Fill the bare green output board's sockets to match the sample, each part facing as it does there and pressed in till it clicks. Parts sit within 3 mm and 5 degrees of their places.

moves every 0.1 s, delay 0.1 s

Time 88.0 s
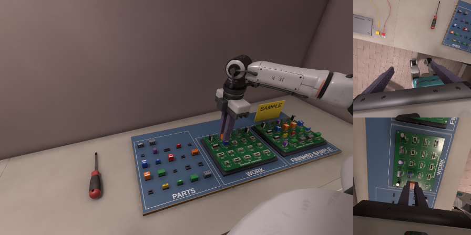C534 R550609375499600500531500405015e601542321 L429536258500600500574500567128e408483187 E458534

R531505517
R522504513
R512503508
R505501503
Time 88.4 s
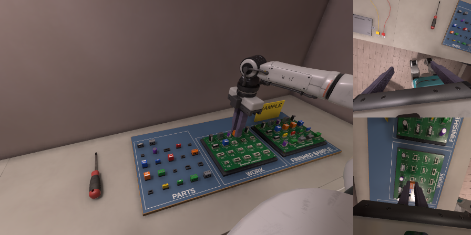C534 R560611381499600500531500405015e603542319 L429536258500600500574500567128e408483187 E458534

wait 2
R499500500
hold
R499502500
R500510500
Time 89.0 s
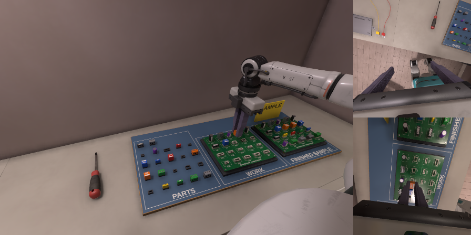C534 R560611381500600500531500405015e603542319 L429536258500600500574500567128e408483187 E458534

R500519499
R500519499
R499513500
R500509500
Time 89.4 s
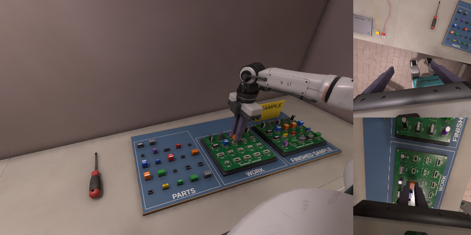C534 R560619381500600500531500405015e603542320 L429536258500600500574500567128e408483187 E458534

R500509500
R501512500
R501518500
R501523500
